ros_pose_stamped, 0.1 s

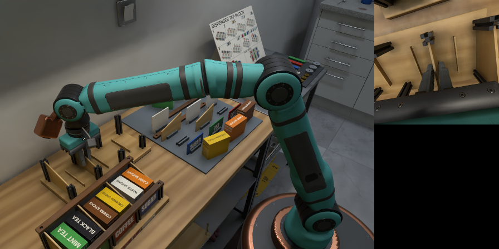R 695 529 67, 0 -1 -100, -6 100 -1, 12. Camera 20 881 780, 48 -62 -62, -77 -64 5
pose: {position: {x: 0.6947, y: 0.5289, z: 0.0673}, orientation: {x: -0.029, y: 1.000, z: -0.003, w: 0.002}}
gripper: {position: 0.0121}

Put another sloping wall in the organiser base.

pose: {position: {x: 0.6940, y: 0.5237, z: 0.1076}, orientation: {x: -0.024, y: 1.000, z: -0.002, w: 0.000}}
